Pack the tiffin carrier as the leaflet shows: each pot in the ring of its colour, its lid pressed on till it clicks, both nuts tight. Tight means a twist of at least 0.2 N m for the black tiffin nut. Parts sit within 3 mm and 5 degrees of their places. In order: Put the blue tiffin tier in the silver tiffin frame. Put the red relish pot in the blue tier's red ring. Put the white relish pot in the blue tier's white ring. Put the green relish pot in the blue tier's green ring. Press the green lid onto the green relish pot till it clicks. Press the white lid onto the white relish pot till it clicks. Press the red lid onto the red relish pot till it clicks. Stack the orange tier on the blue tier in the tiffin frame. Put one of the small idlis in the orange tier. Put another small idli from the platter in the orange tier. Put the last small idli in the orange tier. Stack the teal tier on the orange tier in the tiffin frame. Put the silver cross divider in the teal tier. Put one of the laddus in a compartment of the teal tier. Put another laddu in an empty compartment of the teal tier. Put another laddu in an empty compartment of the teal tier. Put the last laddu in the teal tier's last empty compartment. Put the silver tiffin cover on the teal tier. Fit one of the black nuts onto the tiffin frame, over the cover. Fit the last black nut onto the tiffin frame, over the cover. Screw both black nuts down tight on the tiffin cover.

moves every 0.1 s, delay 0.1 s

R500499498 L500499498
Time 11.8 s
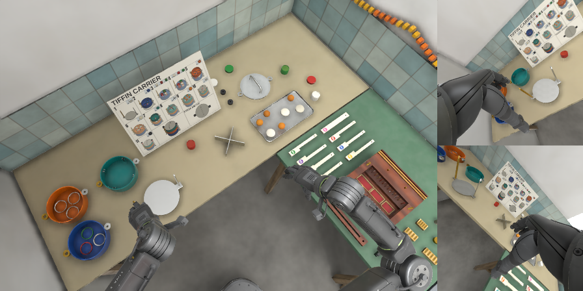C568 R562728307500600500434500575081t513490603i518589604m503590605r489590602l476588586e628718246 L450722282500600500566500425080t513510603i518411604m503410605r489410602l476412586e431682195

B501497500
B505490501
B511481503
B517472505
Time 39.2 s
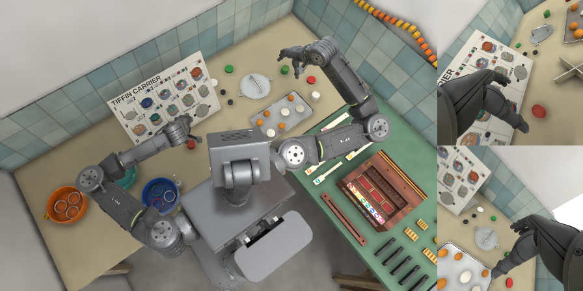C568 R565728420500600500443500582081t513490603i518589604m503590605r489590602l476588586e624718353 L470766373500600500490500400080t512509604i520417605m505414605r492466556l482467551e403727308

L499513499500511500500t500488501i500511500m500512500
L499519498500516500500i500504500m500510500
L499523498500520500500t501496499i500503500m500505500
L500526497500521500500t500497499m500503500
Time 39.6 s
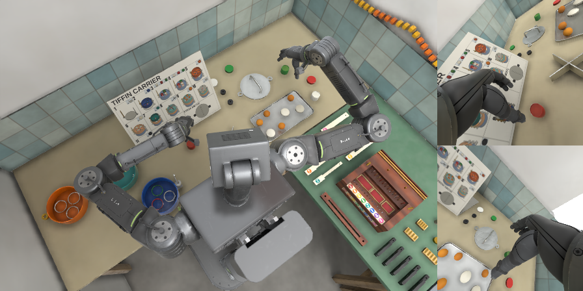C568 R565728420500600500443500582081t513490603i518589604m503590605r489590602l476588586e624718353 L469772373500600500475500403056t513496605i520427606m505427605r492466556l482467550e402727306

L500526497501522499500t500498500i500505499m500505499r500500499l500500499
L500527497500522499500t500501500i500501500m500501500r499500500
L500530498500520500500t500499500i500501500m500501500
L499534498500516500500t501488499i500504500m500504499r500500499l500500499
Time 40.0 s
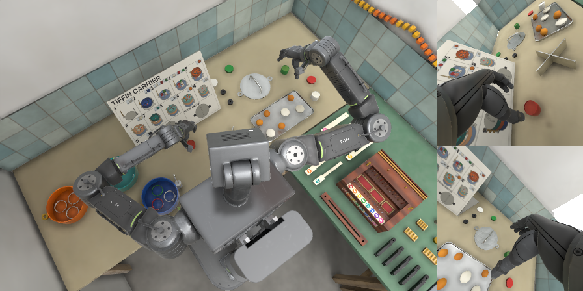C568 R565728420500600500443500582081t513490603i518589604m503590605r489590602l476588586e624718353 L469781373500600500452500412053t513495605i520430605m505429605r491466555l482467550e401730304

L500533498501510500500t500499499i500499500m500499500r501500500l500500501
L500529498t500501499
L500519498r500500501
L500510498500501500500t500502500
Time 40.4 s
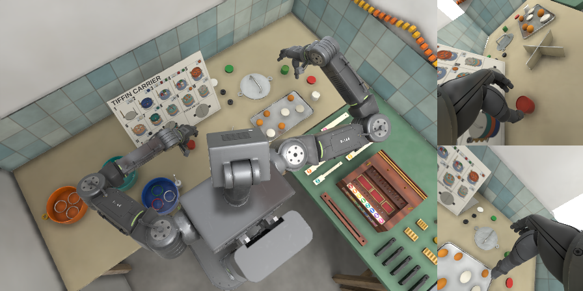C568 R565728420500600500443500582081t513490603i518589604m503590605r489590602l476588586e624718353 L469791373500600500445500417050t513492604i520429605m505429605r492466555l482467550e402734303

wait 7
L500499499
hold
hold
L499508500
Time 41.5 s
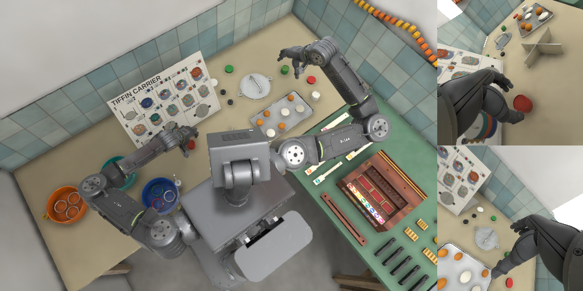C568 R565728420500600500443500582081t513490603i518589604m503590605r489590602l476588586e624718353 L469792373500600500444500417052t513493604i520429605m505429605r492466556l482467551e403735303

L499516500e503506501
L499522500e504509500
L499522499e504509500
L500515498
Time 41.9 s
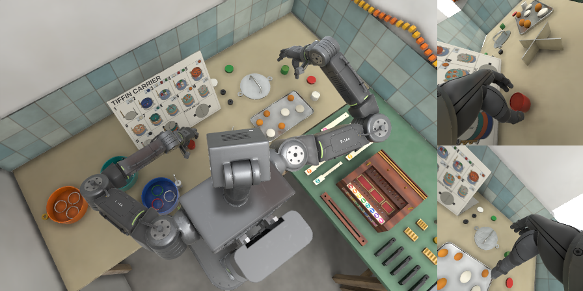C568 R565728421500600500443500582081t513490603i518589604m503590605r489590602l476588586e624718353 L469798373500600500444500417052t513493604i520429605m505429605r492466556l482467551e404737303

hold
L500502499
hold
hold
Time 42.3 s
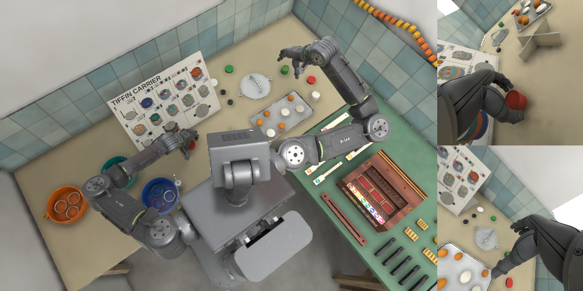C568 R565728420500600500443500582081t513490603i518589604m503590605r489590602l476588586e624718353 L469800373500600500444500417052t513493604i520429605m505429605r492466556l482467551e404738303

hold
Lt500494500i500505500m500505500
hold
Lt500494500i500505500m500505500
Lt500496500i500505500m500505500
Lt500496500i500505500m500505500
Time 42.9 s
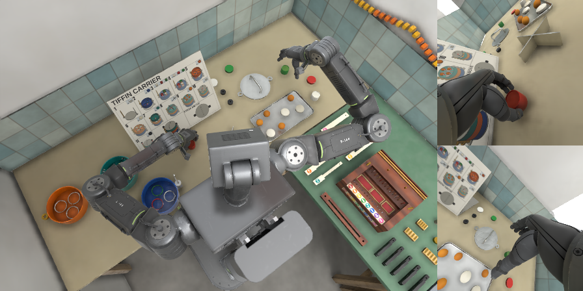C568 R565728420500600500443500582081t513490603i518589604m503590605r489590602l476588586e624718353 L469800373500600500444500417040t513487604i520434605m505434605r492466556l482467551e404738303

Lt500496500i500505500m500505500
Lt500496500i500505500m500505500
Lt500501500i500501500m500501500
Lt500493499i500503499m500502499r500500499l501500499
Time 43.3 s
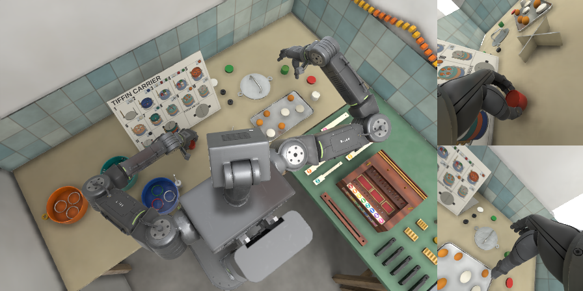C568 R565728420500600500443500582081t513490603i518589604m503590605r489590602l476588586e624718353 L469800373500600500444500417034t513486605i520439606m505439605r492466556l482467551e404738303

Lt501486497i499506498m500505498r500500497l501500498
Lt501481496i499508498m500508497
Li499508498r500500497l501500498
L500497498t501482496i499510498m500509497l501500498
L500491498m500509498r500500498
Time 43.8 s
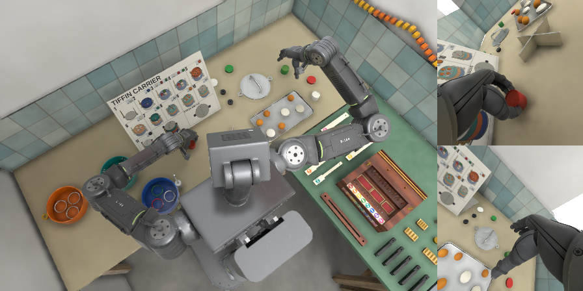C568 R565728420500600500443500582081t513490603i518589604m503590605r489590602l476588586e624718353 L469800373500600500444500417031t513483604i520439605m505439605r492467552l483467548e404738303

L499480498t502482496r500500498l500500498
L497466497
L491455493500505500500i499509498r500500498l500500498
L481452486500511500500
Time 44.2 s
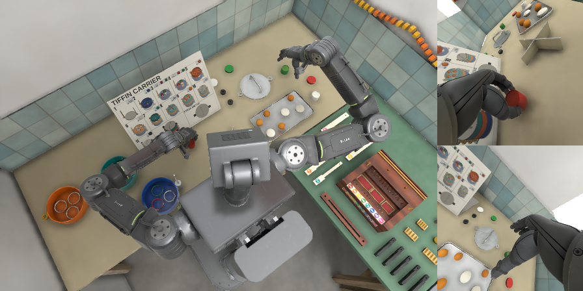C568 R565728421500600500443500582081t513490603i518589604m503590605r489590602l476588586e624718353 L469793373500600500444500417031t513484604i520440605m505440605r492467550l483467546e402733302

L471459480500518500500
L464473475500522500500r500499498l500499499
L461486473500524499500
L461494472500525499500
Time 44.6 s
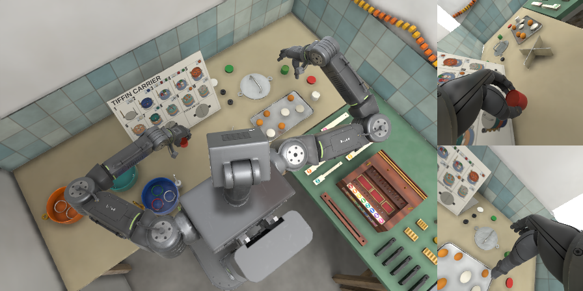C568 R565728420500600500443500582081t513490603i518589604m503590605r489590602l476588586e624718353 L460781366499600500429500429031t513483604i520440605m505440605r492466548l482467544e395723293

L462498471500525499500
L464499470500526500500r499499499l500499499
L467500468500526500500e493498473
L471500466499526500500e494497476
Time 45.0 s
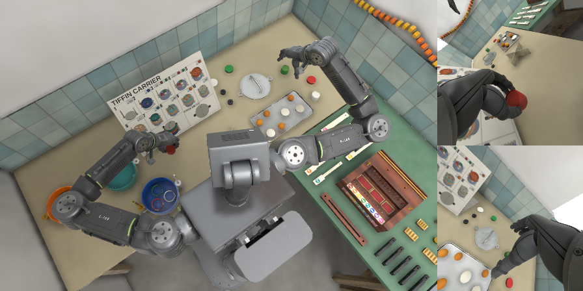C568 R565728420500600500443500582081t513490603i518589604m503590605r489590602l476588586e624718353 L448780357500600501412500452031t513483604i520440605m505440605r492465547l482466543e391722283

L474500464499526500500e495497477
L478500462499526500500e496498478
L482500460499526499500e497499479
L485500458499526499500e497498478
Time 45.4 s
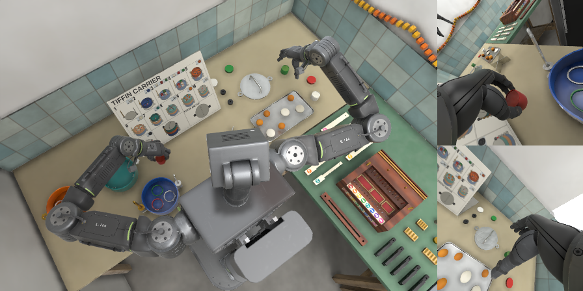C568 R565728420500600500443500582081t513490603i518589604m503590605r489590602l476588586e624718353 L439780346500600501402500479031t513483604i520440605m505440605r491465547l482465543e390721275

L489500457499526500500
L493500455500526500500
L497500454500526500500
L500500452499525500500e499493481
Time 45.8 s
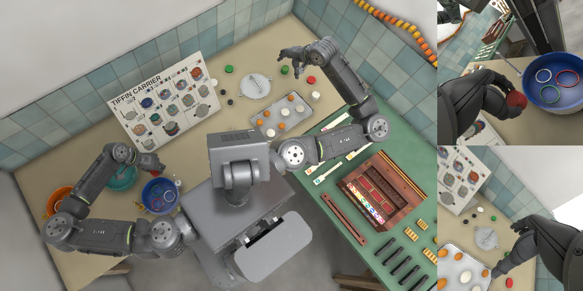C568 R565728420500600500443500582081t513490603i518589604m503590605r489590602l476588586e624718353 L436780332500600501400500508031t513483604i520440605m505440605r491465547l482465543e389721268

L502500450499525500500e499486483
L504500450499525500500e498480483
L504508452499524500500e499484487
L504520457499522500500e500493492
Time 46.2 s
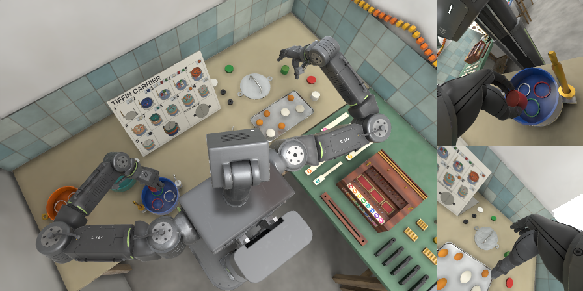C568 R565728420500600500443500582081t513490603i518589604m503590605r489590602l476588586e624718353 L437780317500600501406500535031t513483604i520440605m505440605r491465547l482465543e389716262

L503530467499517500500
L502533480
L501526490500505500500
L500515495500502500500
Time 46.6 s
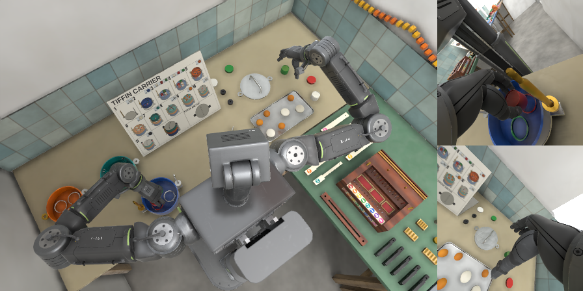C568 R565728420500600500443500582081t513490603i518589604m503590605r489590602l476588586e624718353 L438789307500600500414500551031t513483604i520440605m505440605r491465547l482465543e389717261

hold
L500502498
hold
hold
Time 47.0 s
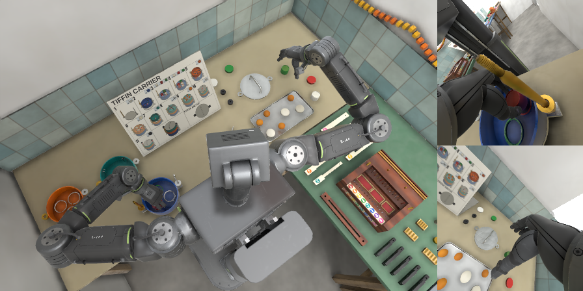C568 R565728420500600500443500582081t513490603i518589604m503590605r489590602l476588586e624718353 L438792306500600500415500552031t513483604i520440605m505440605r491465547l482465543e389718261

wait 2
L500502500
L500504500501500499500
L500506500
L500507500
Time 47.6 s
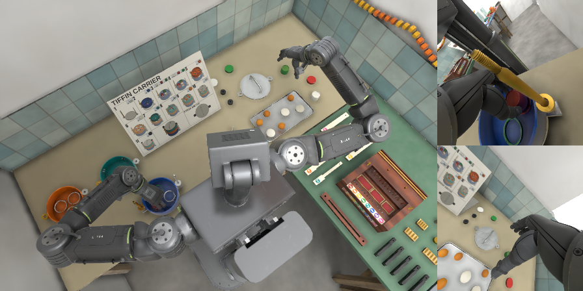C568 R565728420500600500443500582081t513490603i518589604m503590605r489590602l476588586e624718353 L438793307501600501414500552031t513483604i520440605m505440605r491465547l482465543e389719261

L500508499
L500508499
hold
hold
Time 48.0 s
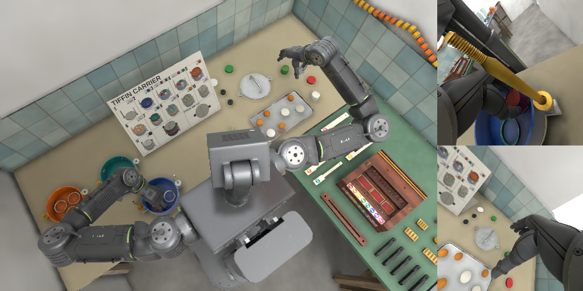C568 R565728420500600500443500582081t513490603i518589604m503590605r489590602l476588586e624718353 L438796307501600501415501552031t513483604i520440605m505440605r491465547l482465543e389720262

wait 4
L500501499
hold
hold
hold
Rr500499500
Ri501500500m501500500r500483501l501493503
Ri502500500r501456489l503469505
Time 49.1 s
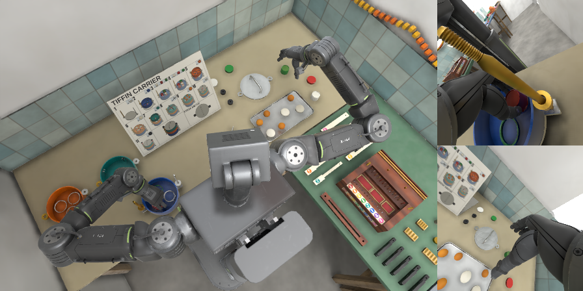C568 R565728420500600500443500582081t513490603i518589604m503590605r489588602l476587586e624718353 L438796307501600501415500552031t513483604i520440605m505440605r491465547l482465543e389720262

Rm502500500r502448464l506449488
Rr502466456l505456464
Rr501489468l504480461
Rl500498478
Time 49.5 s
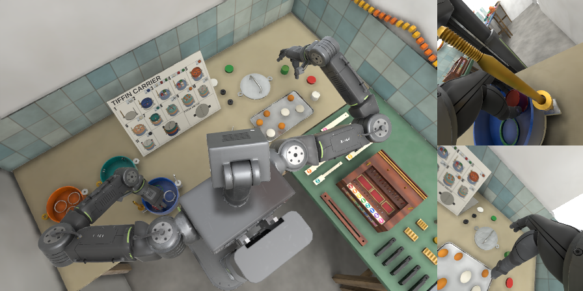C568 R565728420500600500443500582081t513490603i520589604m505590605r491533563l483532564e624718353 L438796307501600501415500552031t513483604i520440605m505440605r491465547l482465543e389720262

Rr500500496l500501493 Lt503482496i498509498m500509497r500499500
Rt500502501i500495501m500497500r500500498l500500498 Lt502486497i499507499m500507498
Rt500508501i500489501m500492500 Lt501495499i500502499m500502499
Rt500511501i500486501m500488500 Lt499500500i501500500m500499500r500501500
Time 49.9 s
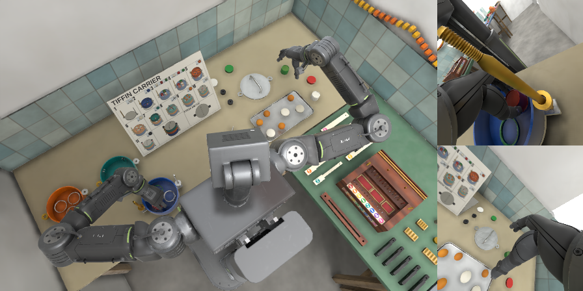C568 R565728420500600500443500582081t513491604i520585605m505588605r491533556l482533551e624718353 L438796307501600501415500552031t513484604i520440605m506440605r492464547l482465543e389720262

Rt500512500i500489500m500488500 Lt499501500i500499500m500499500
Rt500510500i500496500m500490500 Lt500502500i500498500m500498500
Rt500505500i500497500m500495500 Lt500502500i500497500m500498500
Rt500505500m500499500 Lt500504500i500495500m500495500r500500501l500500501
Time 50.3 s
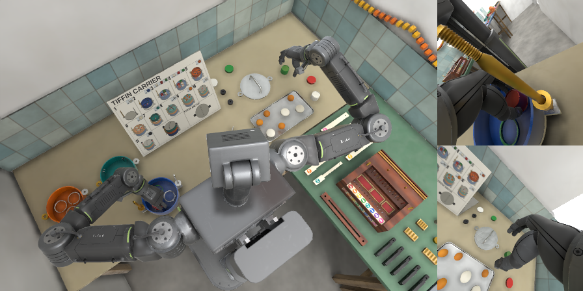C568 R565728420500600500443500582056t513505604i520573606m505573605r492533556l482533550e624718353 L438796307501600501415500552036t513486604i521438605m506437605r492465547l482465543e389720262

Rt500509500i500495500m500497500r500501499l500500499 Lt500503500r500500503l501502502
Rt500501500i501500500m500499500r500501500 Lt500501500i499498500r500499504l500502504
Ri500501500l501500500 Li499499500r500501505l500501503
R501500499 L501499499r500501503
